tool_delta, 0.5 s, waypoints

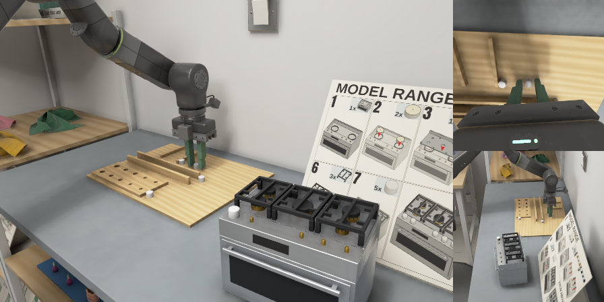R -96 368 878, 0 100 0, 83 0 -55, 26. Base. Camera 393, -1 36 93, 100 4 0

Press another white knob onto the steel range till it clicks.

R500500501500500500474 B500500500
